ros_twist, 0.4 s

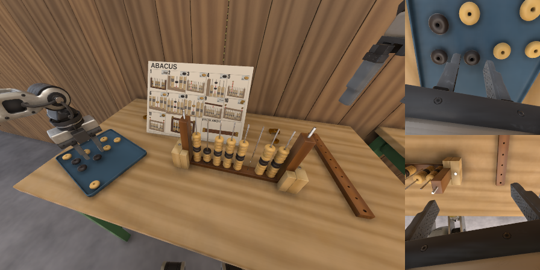R 370 -330 286, 0 0 -100, 0 -100 0, 110. L 441 397 39, 0 0 -100, 79 -61 0, 36. Base. Head 1 41. Camera 124 2 400, 76 1 -66, 2 -100 0

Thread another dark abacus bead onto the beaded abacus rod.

right_twist: {linear: {x: 0.000, y: 0.000, z: 0.000}, angular: {x: 0.00, y: 0.00, z: 0.00}}
right_gripper: {position: 0.110}
left_twist: {linear: {x: 0.000, y: 0.000, z: -0.049}, angular: {x: 0.00, y: 0.00, z: 0.00}}
left_gripper: {position: 0.036}
cmd_vel: {linear: {x: 0.000, y: 0.000}, angular: {z: 0.000}}
head: {pan: 0.00, tilt: 0.00}
